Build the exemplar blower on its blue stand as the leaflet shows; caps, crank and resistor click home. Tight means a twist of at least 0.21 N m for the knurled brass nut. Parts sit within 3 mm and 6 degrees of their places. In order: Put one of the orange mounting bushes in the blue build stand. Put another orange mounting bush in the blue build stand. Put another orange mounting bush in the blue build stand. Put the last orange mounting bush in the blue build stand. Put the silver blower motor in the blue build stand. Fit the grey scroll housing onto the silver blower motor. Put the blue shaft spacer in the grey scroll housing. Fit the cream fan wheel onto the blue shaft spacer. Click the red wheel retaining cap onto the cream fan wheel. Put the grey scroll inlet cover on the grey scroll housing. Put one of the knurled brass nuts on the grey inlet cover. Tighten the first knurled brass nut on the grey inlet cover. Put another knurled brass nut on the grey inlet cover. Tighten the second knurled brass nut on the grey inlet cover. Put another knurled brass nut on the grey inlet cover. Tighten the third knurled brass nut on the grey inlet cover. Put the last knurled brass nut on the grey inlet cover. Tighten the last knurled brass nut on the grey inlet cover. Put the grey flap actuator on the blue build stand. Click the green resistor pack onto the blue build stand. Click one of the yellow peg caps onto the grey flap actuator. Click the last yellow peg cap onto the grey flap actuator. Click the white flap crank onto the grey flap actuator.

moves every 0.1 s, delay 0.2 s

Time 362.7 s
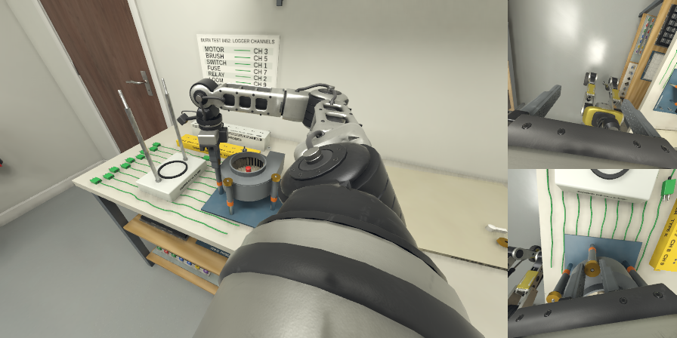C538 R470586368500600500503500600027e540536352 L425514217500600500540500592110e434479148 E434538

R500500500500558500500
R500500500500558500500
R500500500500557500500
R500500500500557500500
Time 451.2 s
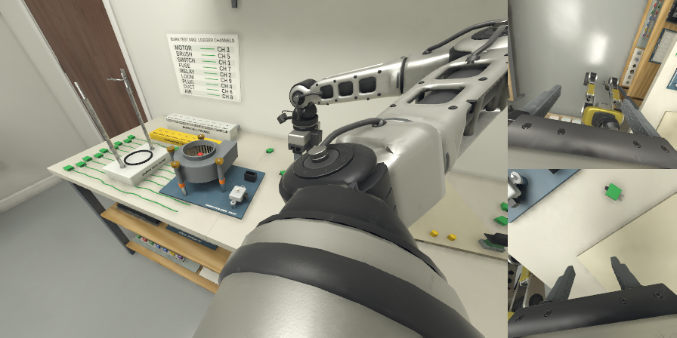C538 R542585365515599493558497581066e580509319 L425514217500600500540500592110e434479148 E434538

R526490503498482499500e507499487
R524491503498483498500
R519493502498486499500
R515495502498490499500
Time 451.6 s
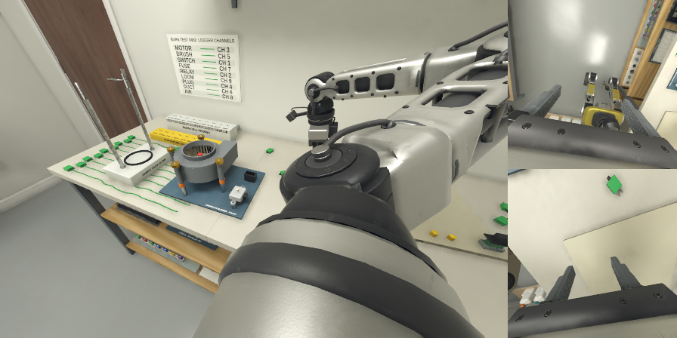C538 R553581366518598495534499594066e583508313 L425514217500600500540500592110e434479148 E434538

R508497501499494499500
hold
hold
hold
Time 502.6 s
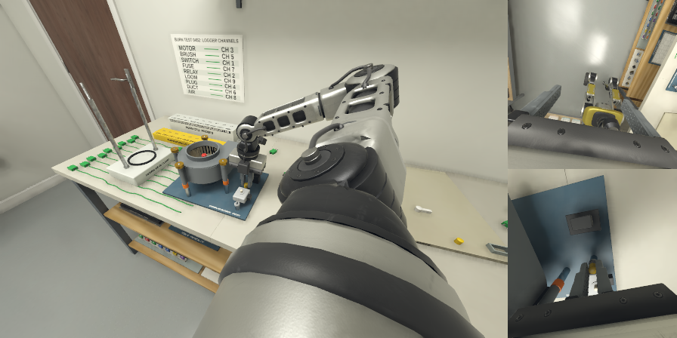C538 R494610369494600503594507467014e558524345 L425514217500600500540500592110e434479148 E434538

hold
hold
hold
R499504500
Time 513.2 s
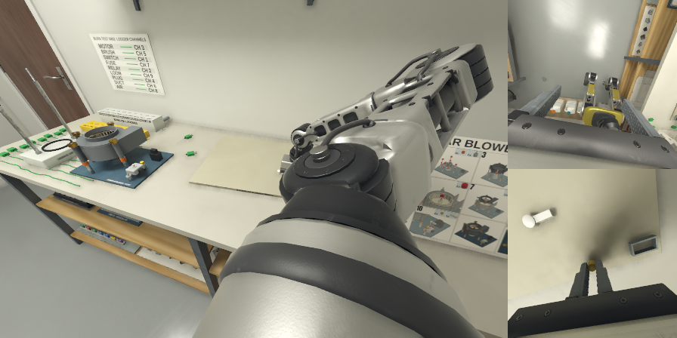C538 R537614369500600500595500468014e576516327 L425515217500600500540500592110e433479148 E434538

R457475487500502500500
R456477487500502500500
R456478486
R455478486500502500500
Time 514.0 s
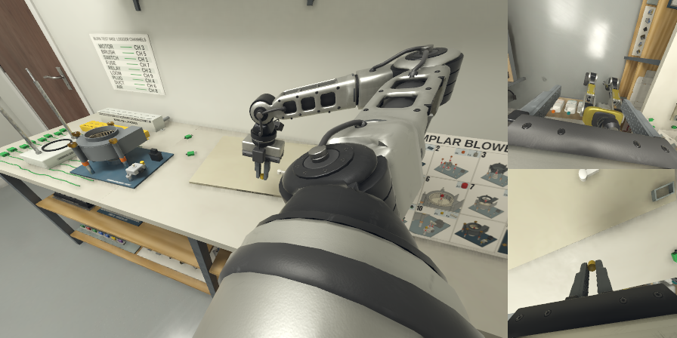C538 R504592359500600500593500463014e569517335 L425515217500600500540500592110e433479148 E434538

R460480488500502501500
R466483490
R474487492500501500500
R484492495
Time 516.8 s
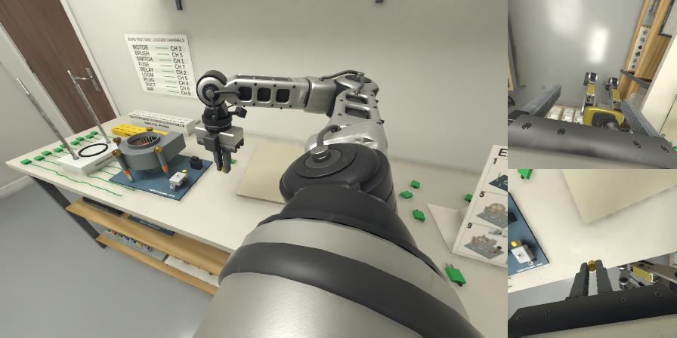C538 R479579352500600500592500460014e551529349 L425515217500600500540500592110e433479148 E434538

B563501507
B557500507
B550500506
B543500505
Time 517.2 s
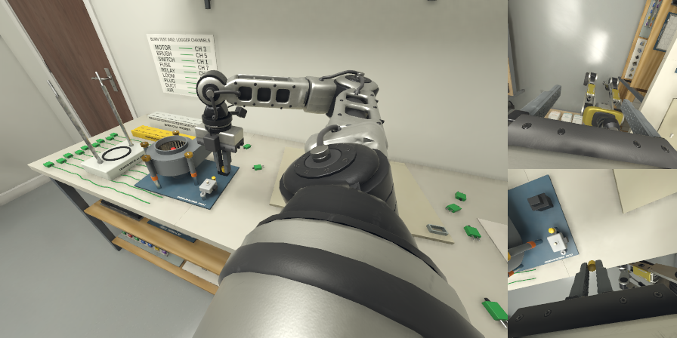C538 R479579351500600500592500460014e551529349 L425515217500600500540500592110e434479148 E434538

B535500504
B525500503
B515500502
hold
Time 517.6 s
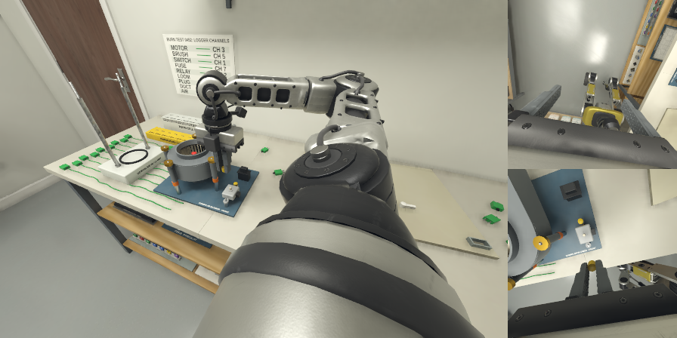C538 R479579351500600500592500460014e549529349 L425515217500600500540500592110e432479149 E434538

hold
R501502499 B500500500
R502517496
R502533494
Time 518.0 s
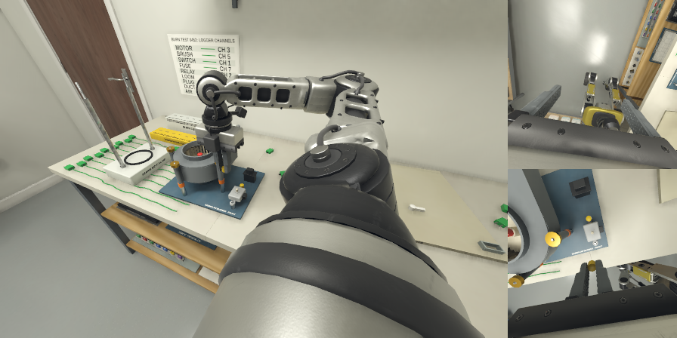C538 R479579351500600500592500460014e551529349 L425515217500600500540500592110e433479148 E434538

R501541495
R500542498500500501500
R499539500
R500533500
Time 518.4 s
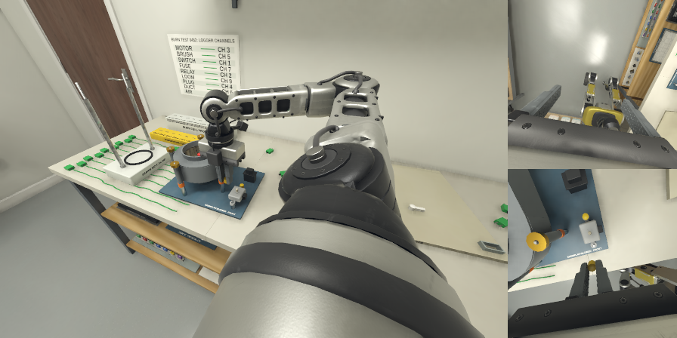C538 R480590350501600500592499460014e551529349 L425515217500600500540500592110e433479148 E434538

R500524500
R500517500
R500509500
hold
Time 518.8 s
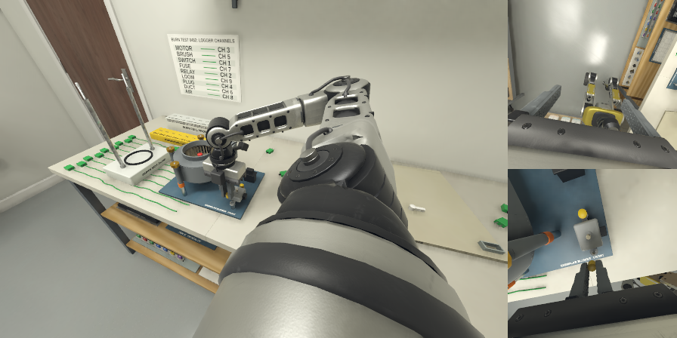C538 R480605350500600500592500460014e549531349 L425515217500600500540500592110e433479148 E434538

hold
hold
R500500500
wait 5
R505503503
R509506505500501500500
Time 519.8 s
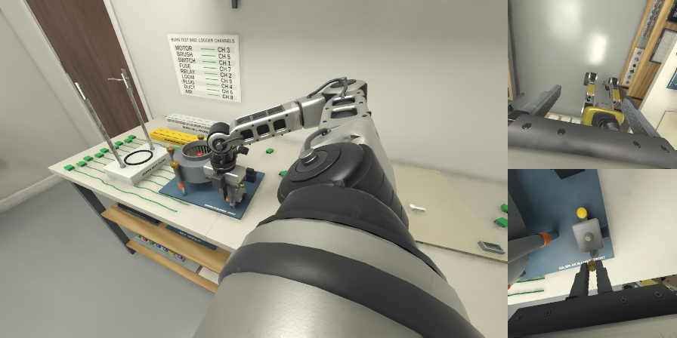C538 R480607350500600500592500460014e549531350 L425515217500600500540500592110e433479148 E434538

R507506504
R503505502
R501504501
R500504500
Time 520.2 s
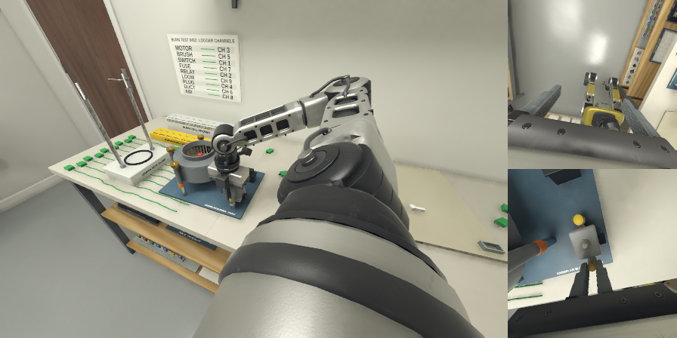C538 R482609351500600500591500459014e550530349 L425515217500600500540500592110e433479148 E434538

R500505500
R500505500
hold
hold
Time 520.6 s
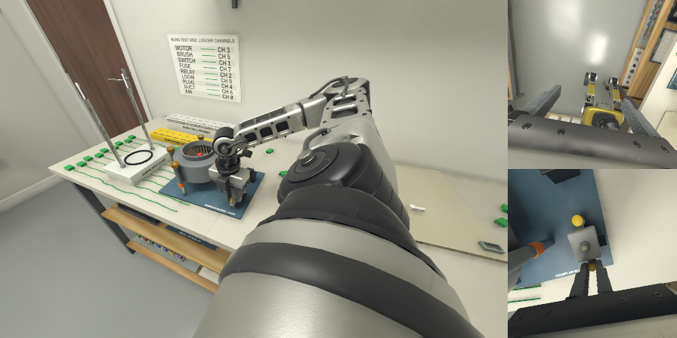C538 R482611351500600500591500459014e550530349 L425515217500600500540500592110e433479148 E434538

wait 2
R500504500
R500508500
R500510500
R500513500
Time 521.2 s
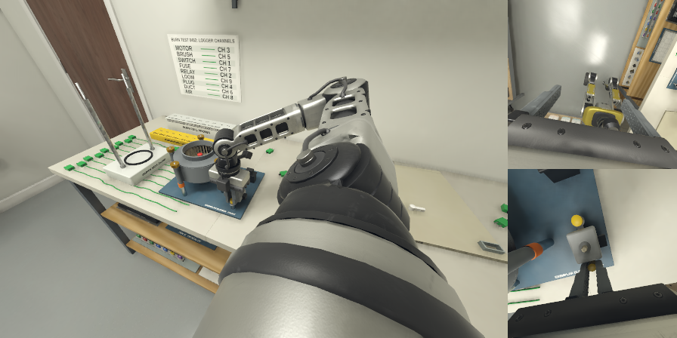C538 R482612351500600500591500459014e550531349 L425515217500600500540500592110e433479148 E434538

R500517500
R500519499
R500520499
hold
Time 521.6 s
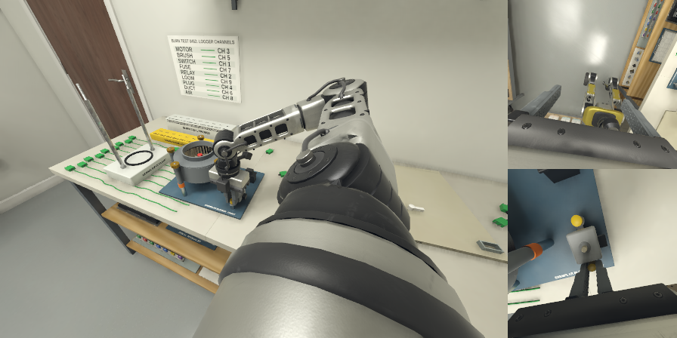C538 R482613352500600501591501459014e549531350 L425515217500600501540500592110e433479149 E434538

hold
hold
R500512500
R500508500
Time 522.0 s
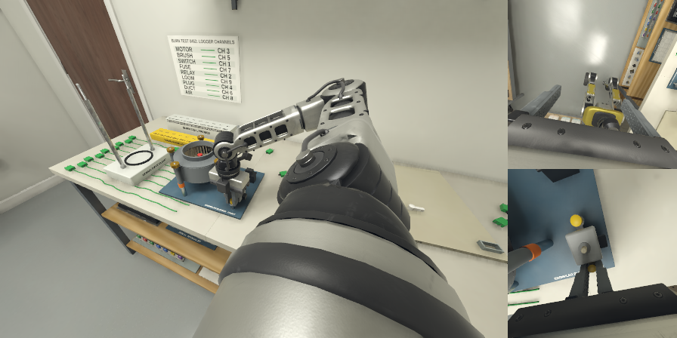C538 R482613352500600501591501459014e549531350 L425515217500600501540500592110e433479149 E434538

R500503500
R500499500
hold
hold
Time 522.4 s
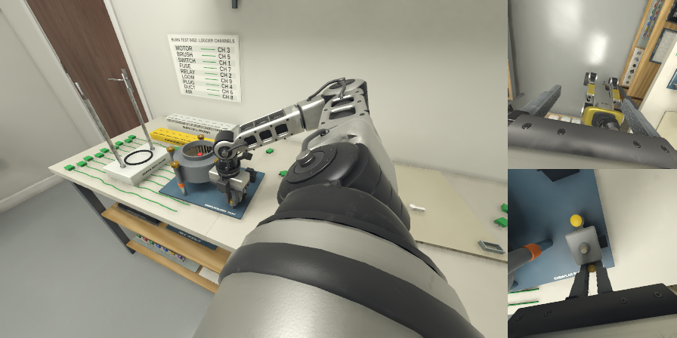C538 R482613351500600500591500459014e549531350 L425515217500600500540500592110e433479149 E434538

R500498500
hold
R500498500500500500511
R500499500
R500498499
R500492499
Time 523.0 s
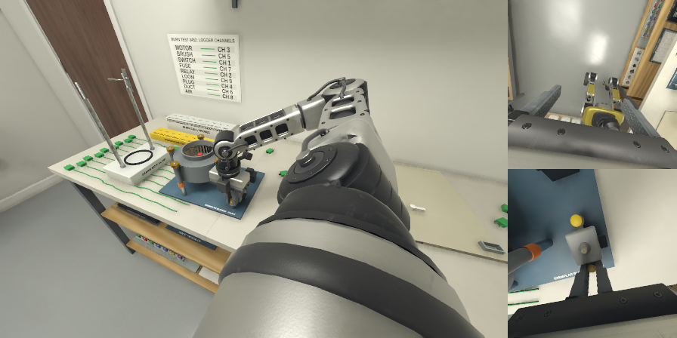C538 R482613351500600500591500459025e549531349 L425514217500600500540500592110e434479148 E434538

R502482501500499500500
R511475508500493500500
R521474515500487500500
R528478520500483500500
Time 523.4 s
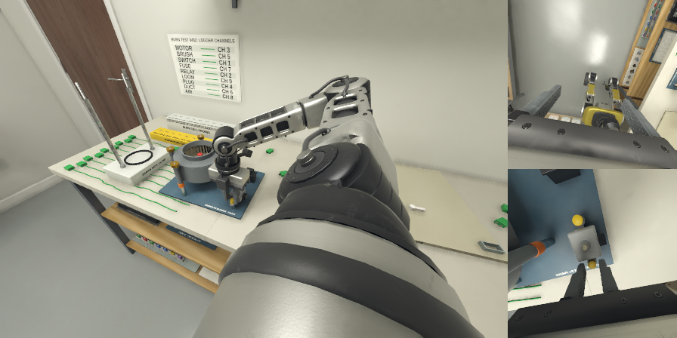C538 R483609351500600500591500460025e551530349 L425515217500600500540500592110e434479148 E434538

R531483522500481500500e523482484
R532486522500480500500e523486483
R532486523500480500500e518485484
R533487523500480500500e516485484
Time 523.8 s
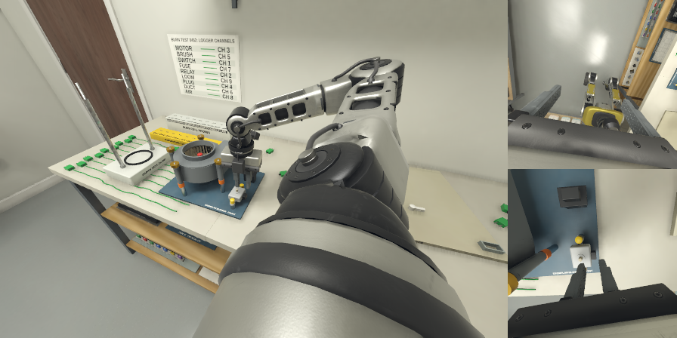C538 R493599359500600500598500481025e560521343 L425515217500600500540500592110e433479148 E434538

R532486523500480500500e515489485
R532486522500480500500
R532486522501480499500
R533487522501480499500
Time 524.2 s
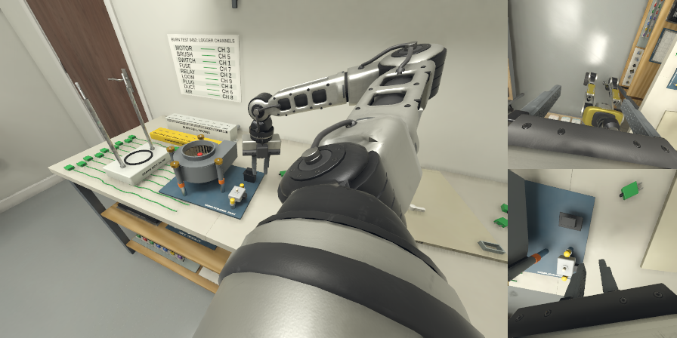C538 R505594367499600500600501507025e567515336 L425515217500600500540500592110e434479148 E434538

R532486523500480500500
R532486523500480500500
R532486522500480500500
R531487521500481500500e506504495
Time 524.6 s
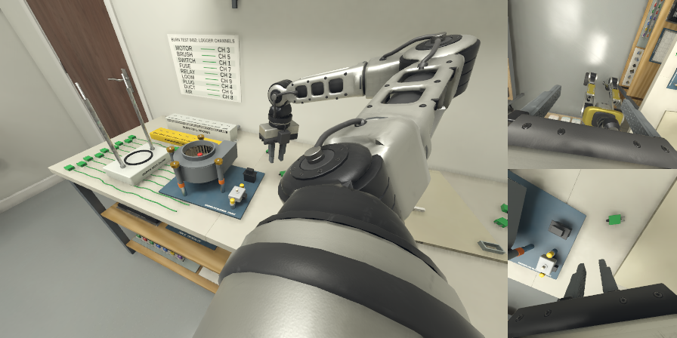C538 R521587378500600500592500538025e572513331 L425515217500600500540500592110e433479148 E434538

R529488520500482500500
R523490517500485499500
R517492512501487499500
R509496506501479500500
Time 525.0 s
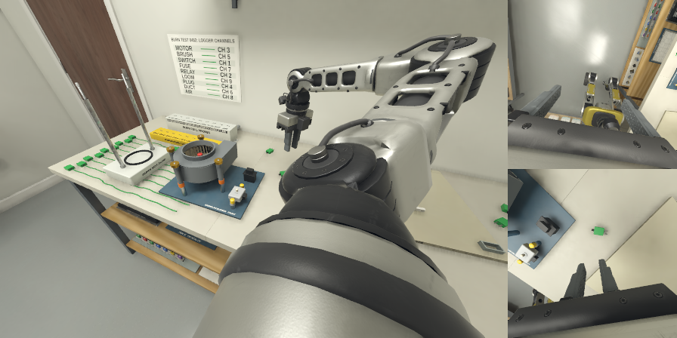C538 R532582386499600500581501559025e574513329 L425515217500600500540500592110e433479148 E434538

R503499502500470500500
R500500501500464500500
R499500501500465500500
R500500500500478500500
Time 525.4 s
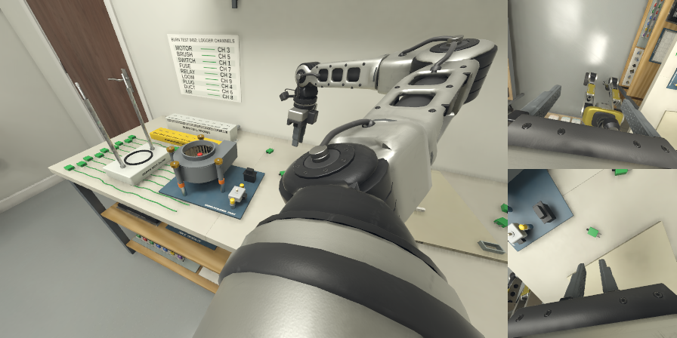C538 R539579390500600500556500583025e574514329 L425515217500600500540500592110e433479148 E434538

hold
hold
hold
B498500500
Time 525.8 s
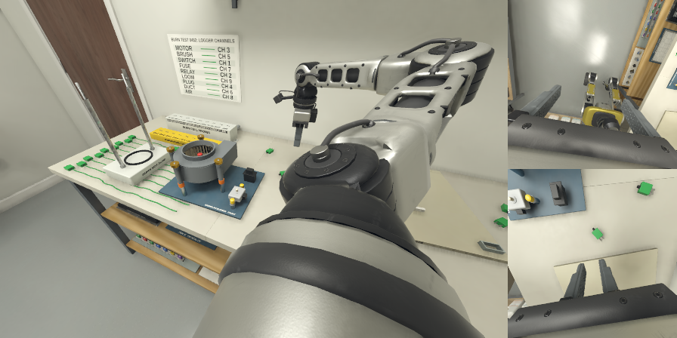C538 R538579390500600500526500597025e574514329 L425515217500600500540500592110e433479148 E434538

B491500500
B481500499
B471500499
B462500499
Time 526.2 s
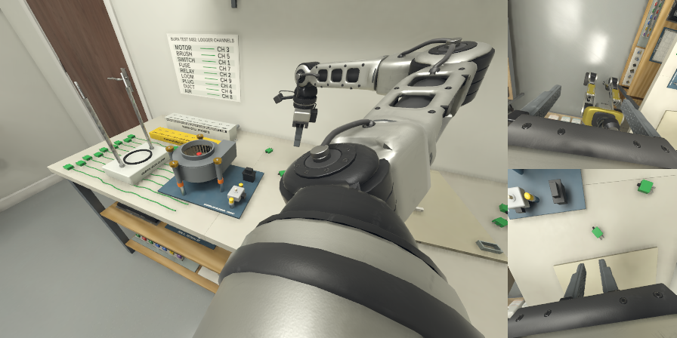C538 R539580390500600500526500597025e575514329 L425515217500600500540500592110e434479148 E434538

B453500499
B446500498
B440500498
B435500498
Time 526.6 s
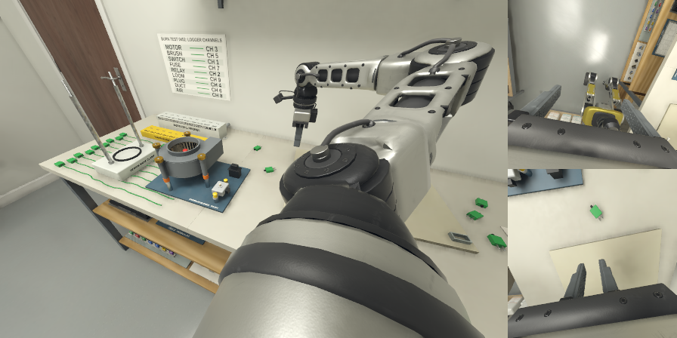C538 R539580390500600500526500596025e575514329 L425515217500600500540500592110e434479148 E434538

B432500498
B430500497
B430500497
B432501498
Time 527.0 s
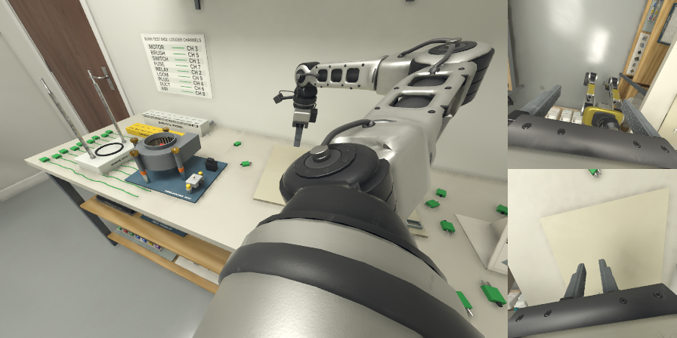C538 R538579390500600500526500596025e571514331 L425515217500600500540500592110e430479150 E434538

B435501498
B438500498
B443500498
B450500499
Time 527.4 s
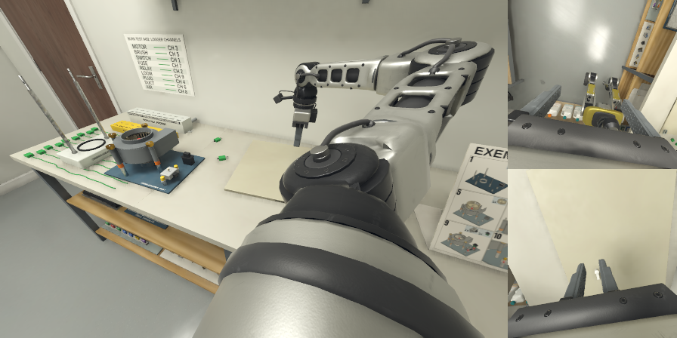C538 R538579390500600500526500597025e574514329 L425515217500600500540500592110e433479148 E434538

B459500499
B468500499
B477500499
B486500499
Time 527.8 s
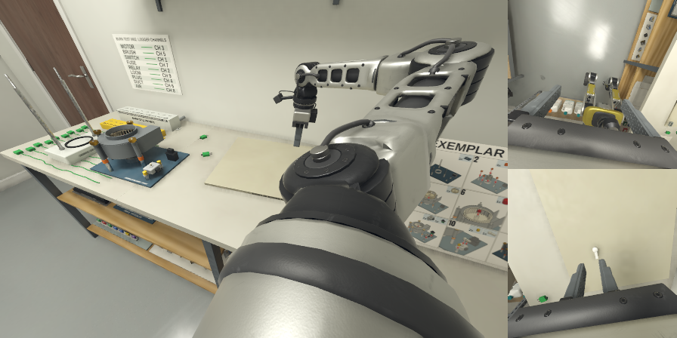C538 R538579391499600500526500597025e573514330 L425515217500600500540500592110e432479149 E434538

hold
hold
hold
hold
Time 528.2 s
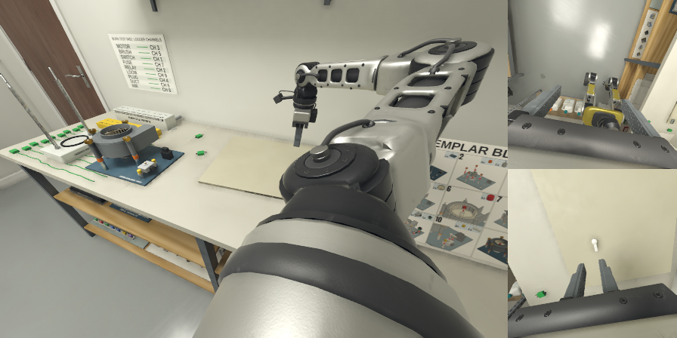C538 R538579391499600500526500597025e574514329 L425515217500600500540500592110e433479148 E434538

hold
hold
hold
R499520502500500500509
R498539503
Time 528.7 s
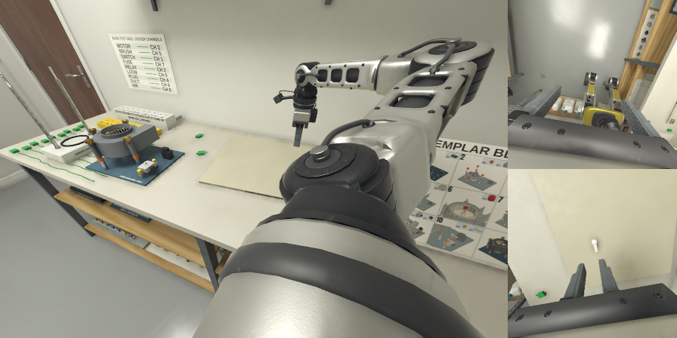C538 R538579390500600500526500597025e575514329 L425515217500600500540500592110e433479148 E434538

R497549504
R498547504500499500500
R498543503
R498537503
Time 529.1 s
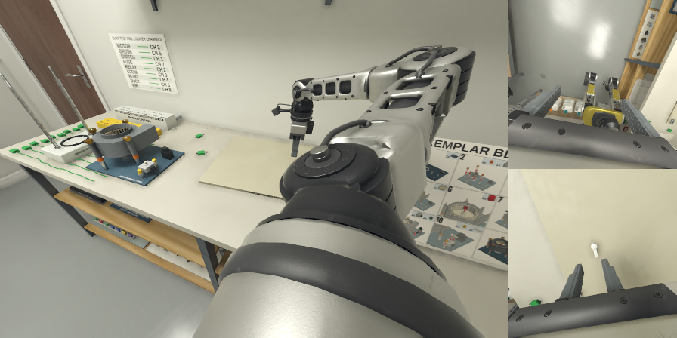C538 R538593391500600499526501596034e572517332 L425515217500600500540500592110e433479148 E434538

R499528502
R500519501
R500510500
Re501504500
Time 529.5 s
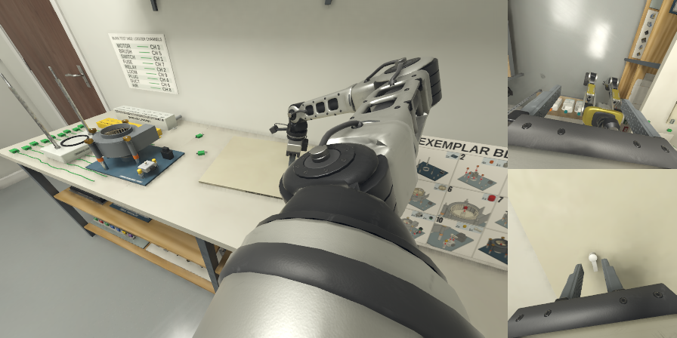C538 R537608393500600499525501597034e568521337 L425515217500600500540500592110e433479148 E434538

hold
hold
R500510500500501499500
R499519501
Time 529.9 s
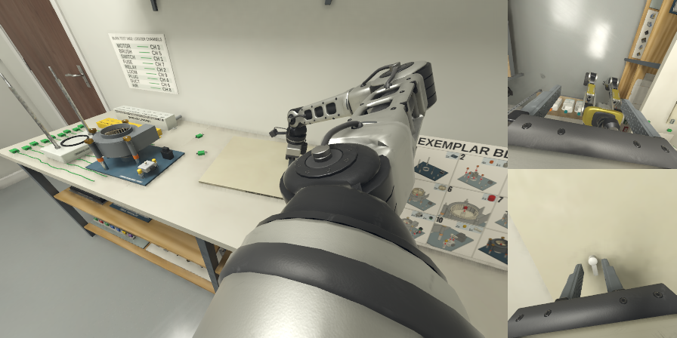C538 R537611393500600500525501597034e568522337 L425515217500600500540500592110e433479148 E434538

R499518501500501500500
R500511500
R500505500
R500502500
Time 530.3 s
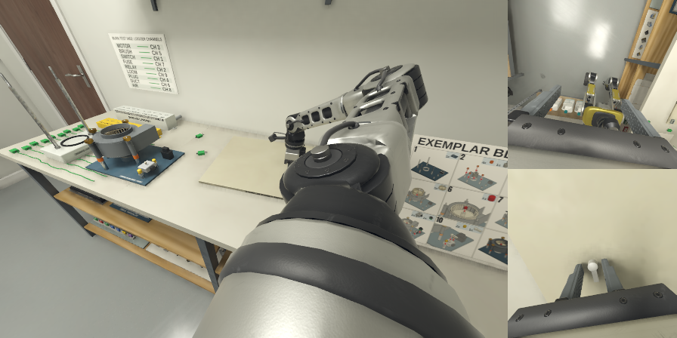C538 R537616393500600499526500596034e566524339 L425515217500600500540500592110e434479148 E434538

hold
hold
R500499500501500500466
hold
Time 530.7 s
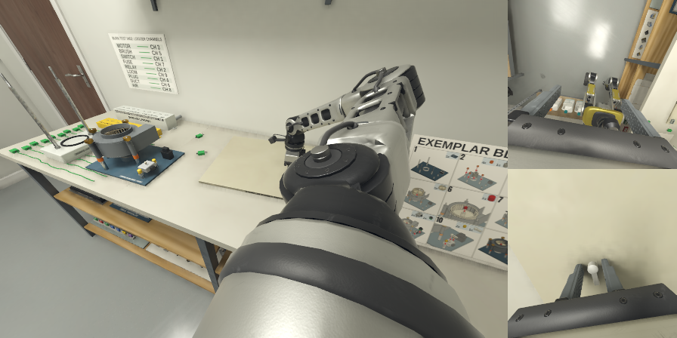C538 R537618393500600500527500596034e565524340 L425515217500600500540500592110e433479148 E434538

R500500500500500500500
hold
hold
hold
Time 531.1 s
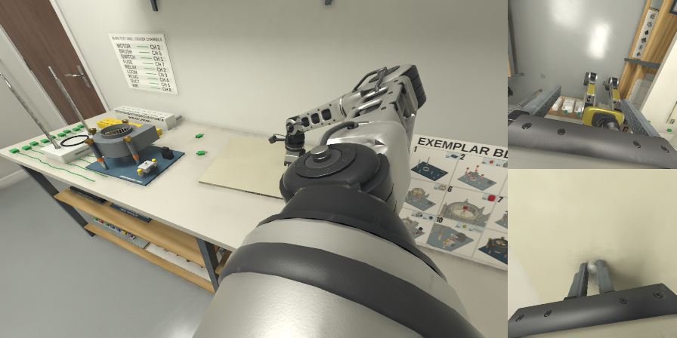C538 R537618393500600500527500596017e565524340 L425515217500600500540500592110e433479148 E434538

R500497500
R499483500
R495469498
R481465492500501500500
R465470486500502500500
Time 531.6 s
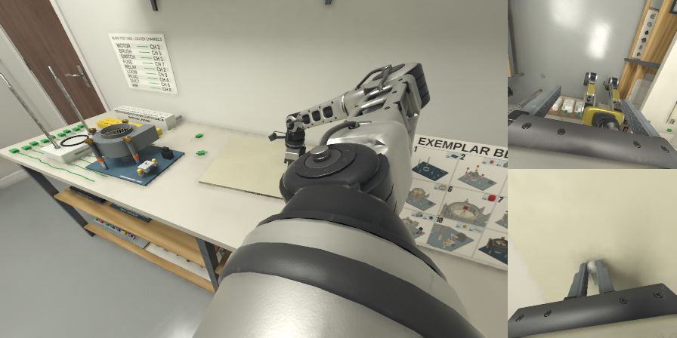C538 R536614393500600500527500596017e566523339 L425515217500600500540500592110e433479148 E434538

R455475483499502500500e498502502
R452477482499502500500
R451478482500502500500
R452479481500503500500
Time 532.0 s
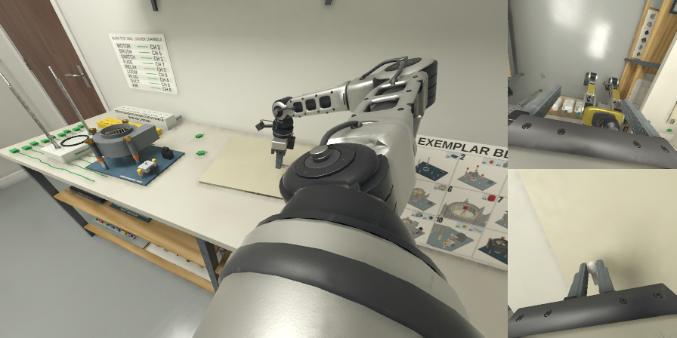C538 R524602388500600500529500596017e568521337 L425515217500600500540500592110e434479148 E434538

R452478481
R453478481500502500500
R452478481500502500500
R452479482500503500500
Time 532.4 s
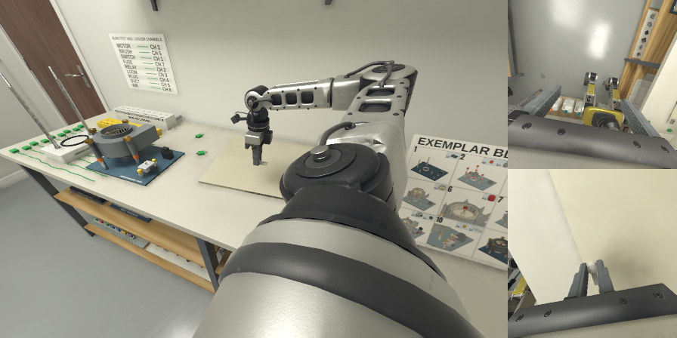C538 R501591379500600500532500595017e562523342 L425515217500600500540500592110e433479148 E434538

R454480483
R458481484499502501500
R467484487
R476489491500501500500
